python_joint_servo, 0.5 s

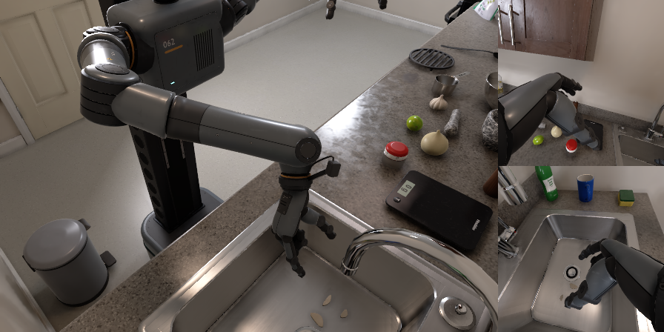R joints 93 52 -95 75 -108 75 -20, 701 -190 1005, 58 21 -79, -12 -94 -33, 56, tips 17 -3 123, 28 96 125, 6 44 75, -13 40 66. L joints -40 100 79 129 -107 55 -81, 484 213 1329, 65 -48 -59, -74 -57 -35, 96, tips 17 13 122, 29 -106 123, 6 -107 125, -18 -107 121. Torso joints 672. Camera 859 -559 1610, -48 53 -70, 74 68 0
right.servo_j([1.631, 0.901, -1.663, 1.304, -1.883, 1.316, -0.346])
right.gripper.move(0.056)
right.move_thumb(0.017, -0.003, 0.123)
right.move_index(0.028, 0.096, 0.125)
right.move_middle(0.006, 0.044, 0.075)
right.move_ring(-0.013, 0.040, 0.066)
left.servo_j([-0.704, 1.750, 1.384, 2.244, -1.860, 0.968, -1.411])
left.gripper.move(0.096)
left.move_thumb(0.017, 0.013, 0.122)
left.move_index(0.029, -0.106, 0.123)
left.move_middle(0.006, -0.107, 0.125)
left.move_ring(-0.018, -0.107, 0.121)
torso.move(0.672)

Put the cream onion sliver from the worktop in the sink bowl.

right.servo_j([1.672, 0.955, -1.648, 1.373, -1.861, 1.365, -0.349])
right.move_thumb(0.017, -0.003, 0.124)
right.move_middle(0.006, 0.044, 0.074)
right.move_ring(-0.013, 0.040, 0.067)
left.servo_j([-0.704, 1.751, 1.384, 2.243, -1.860, 0.969, -1.410])
